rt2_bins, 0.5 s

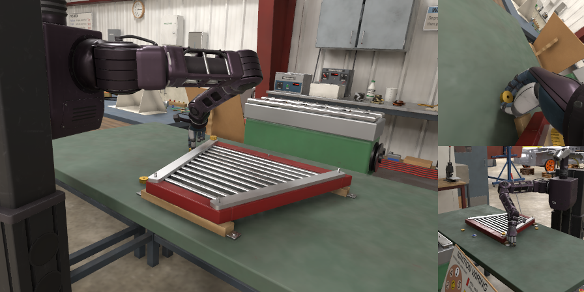R 541 -108 15, 0 -1 -100, 87 50 0, 22, tips 13 20 104, 20 55 105, 5 54 105, -9 34 55, -18 33 50. Base. Camera -448 -582 335, 90 34 -27, 37 -93 7

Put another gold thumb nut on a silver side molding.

0 128 128 129 128 128 128 241 129 135 126 128 125 126 128 125 127 128 128 125 128 128 127 128 128 128
